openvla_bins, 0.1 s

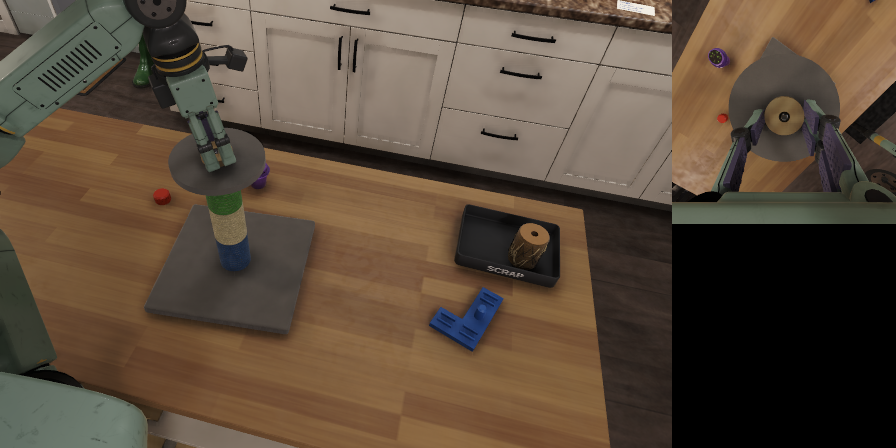R -189 -121 770, 10 62 78, 41 69 -60, 48. Base. Camera 806, 4 -67 -74

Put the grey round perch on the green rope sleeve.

128 130 130 128 128 128 90 128 128 128
